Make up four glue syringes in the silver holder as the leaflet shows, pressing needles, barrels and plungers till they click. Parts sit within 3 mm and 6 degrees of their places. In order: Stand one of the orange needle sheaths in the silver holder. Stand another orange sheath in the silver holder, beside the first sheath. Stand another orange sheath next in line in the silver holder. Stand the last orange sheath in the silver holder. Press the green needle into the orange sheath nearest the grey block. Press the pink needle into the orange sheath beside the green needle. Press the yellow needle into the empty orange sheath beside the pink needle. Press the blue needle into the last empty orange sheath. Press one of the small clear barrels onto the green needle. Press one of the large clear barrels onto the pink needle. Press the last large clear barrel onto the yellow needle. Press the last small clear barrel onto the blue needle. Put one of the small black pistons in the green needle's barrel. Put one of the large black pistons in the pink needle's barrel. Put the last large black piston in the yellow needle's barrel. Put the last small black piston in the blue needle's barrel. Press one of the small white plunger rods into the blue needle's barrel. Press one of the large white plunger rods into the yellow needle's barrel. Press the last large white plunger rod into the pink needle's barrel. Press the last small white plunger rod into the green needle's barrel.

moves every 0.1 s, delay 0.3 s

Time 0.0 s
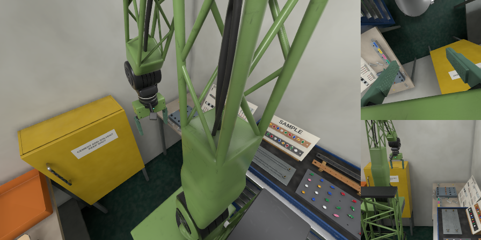C545 R471618354500600500417500445104e510465293 E459545

hold
B500501497
B500503490
B500507479
B500510469
B499513459
B499516450
B498520441
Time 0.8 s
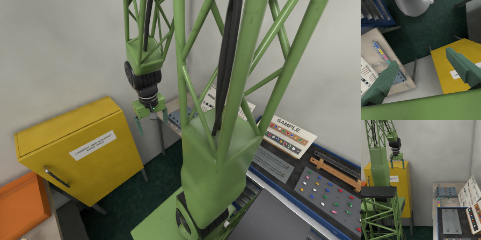C545 R471618354500600500417500445104e510465293 E459545

B497522435
B496524429
B494525424
B492526421
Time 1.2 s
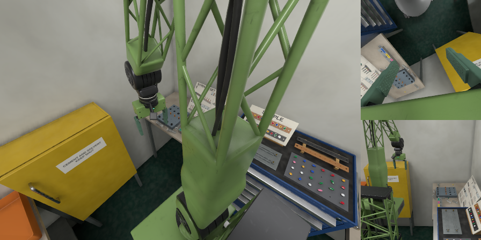C545 R471618354500600499417500445104e510465292 E459545

B490526420
B489526419
B488525419
B486524422
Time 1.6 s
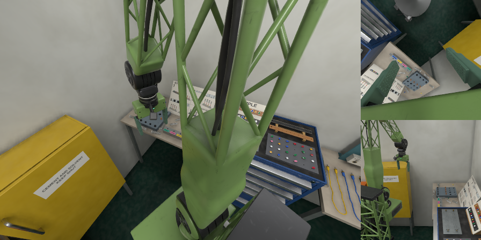C545 R471618354500600499417500445104e510465292 E459545

B486521426
B486519431
B486516437
B487513445
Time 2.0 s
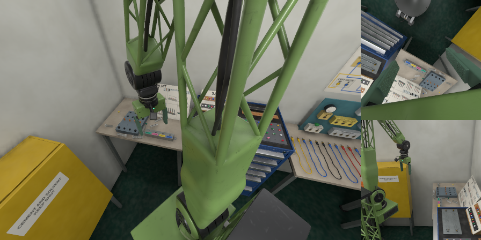C545 R471618354500600499417500445104e510465293 E459545

B489511453
B492508462
B494505472
B496503483
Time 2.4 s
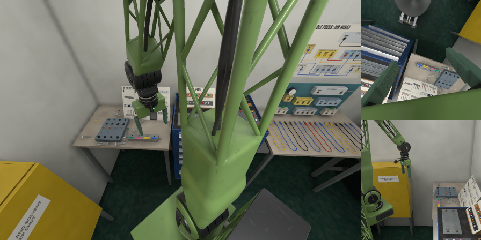C545 R471617354500600499417500445104e510465293 E459545

hold
hold
hold
hold
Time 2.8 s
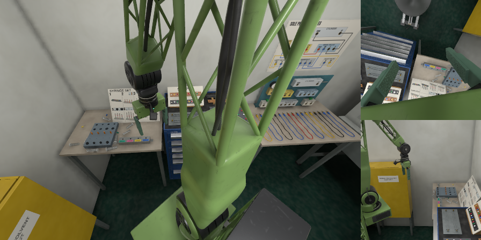C545 R471618354500600500417500445104e510465293 E459545

hold
E508500
E532499
E565498
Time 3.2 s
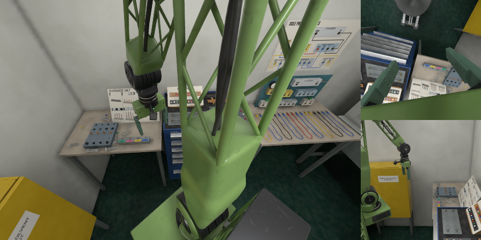C545 R471618354500600500417500445104e510465293 E459545

E594498
E610497
E605498
E582498
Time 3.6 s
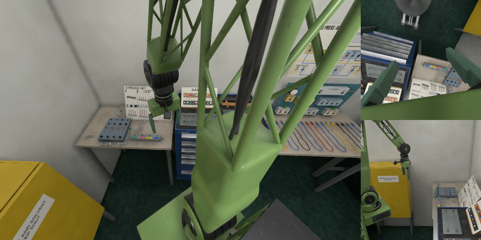C545 R498618357500600499407500464104e523465289 E471545

hold
hold
hold
hold
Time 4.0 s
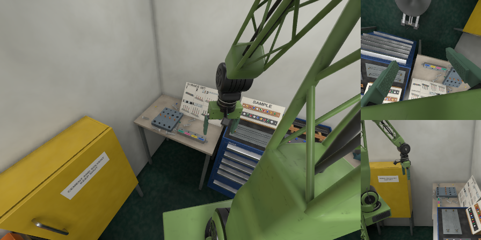C544 R547618348500600499400500502104e544465275 E494544

hold
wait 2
B502498503
B511492512
B522483525
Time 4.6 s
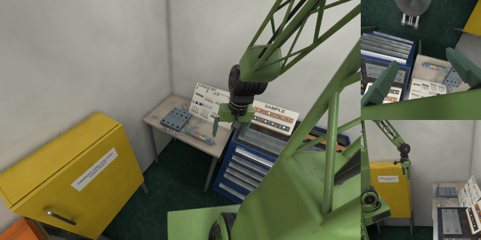C544 R548618347500600499400500504104e545465274 E495544

B529477532
B527479530
B516487518
hold
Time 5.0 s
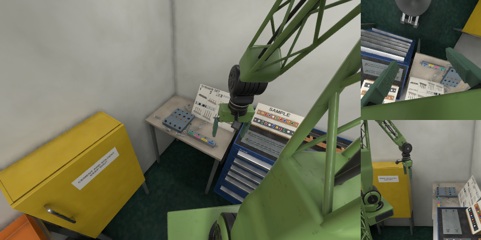C544 R548618347500600499400500504104e545465274 E495544

hold
hold
hold
hold
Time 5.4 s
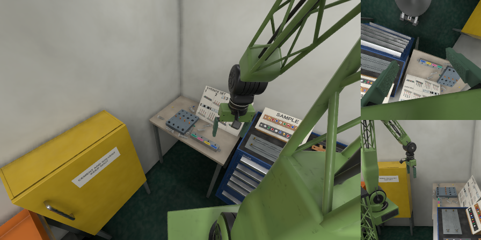C544 R549618347500600499400500504104e545465274 E495544

hold
hold
hold
hold
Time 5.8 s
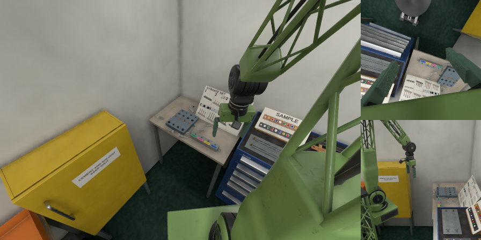C544 R548618347500600499400500504104e545465274 E495544

hold
R500503500e500503500
R500508500e500508500
R500514500e500515499
R500519500e500519499
R500523500e500522502
R500527500e500522507
